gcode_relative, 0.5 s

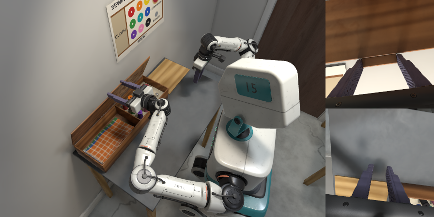R 310 -360 163, 9 -2 -100, 24 97 0, 30. L 628 -56 280, 95 -23 -19, 23 97 0, 80. Base. Camera 200 529 1107, 19 -55 -81, -94 -34 1

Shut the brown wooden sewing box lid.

T2 G91 G1 X-19.4 Y4.9 Z-8.1 A0.2 B0.8 C0.1 S73.8
